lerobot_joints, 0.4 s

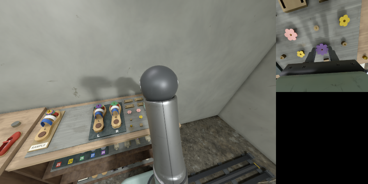R joints -16 21 -31 118 16 44 -17, 463 -82 34, 0 0 -100, -14 -99 0, 43. Torso joints 464. Base. Camera 17 129 625, 77 -19 -60, -24 -97 0
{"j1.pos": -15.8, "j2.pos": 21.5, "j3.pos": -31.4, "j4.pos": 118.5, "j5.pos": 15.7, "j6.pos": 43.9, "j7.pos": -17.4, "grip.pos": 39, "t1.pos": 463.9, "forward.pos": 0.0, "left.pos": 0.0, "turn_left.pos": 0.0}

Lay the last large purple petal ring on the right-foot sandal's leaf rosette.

{"j1.pos": -16.7, "j2.pos": 19.6, "j3.pos": -32.2, "j4.pos": 117.6, "j5.pos": 14.0, "j6.pos": 46.4, "j7.pos": -16.0, "grip.pos": 23, "t1.pos": 464.0, "forward.pos": 0.1, "left.pos": 0.0, "turn_left.pos": 0.0}
